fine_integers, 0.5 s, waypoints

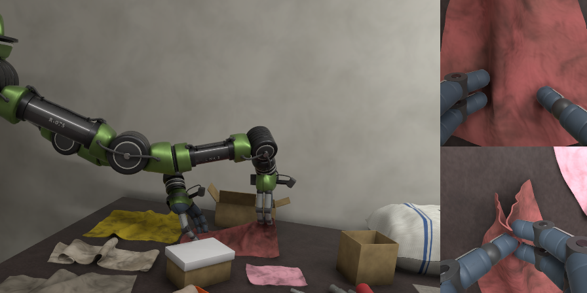R 764 -502 94, 2 -13 -99, -79 -61 6, 0, tips 0 -5 142, 12 6 144, -12 6 144. L 623 -366 20, 43 -33 -84, -72 -68 -10, 44, tips 0 30 145, 12 -30 147, -12 -32 147. Camera 80 -1264 444, 55 83 -14, 84 -54 8
76409,-50217,9395,27253,-13262,1142,0,0,-508,14203,1152,641,14437,-1152,642,14436,62269,-36570,2013,26429,-11838,8266,4391,0,3005,14543,1152,-2996,14666,-1151,-3196,14719

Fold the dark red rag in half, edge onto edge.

76418,-50232,9398,27252,-13259,1144,0,0,960,13410,1152,-585,13834,-1151,-573,13900,62099,-36430,1606,26521,-12043,8342,4718,0,3355,14606,1152,-3046,14679,-1151,-3014,14650
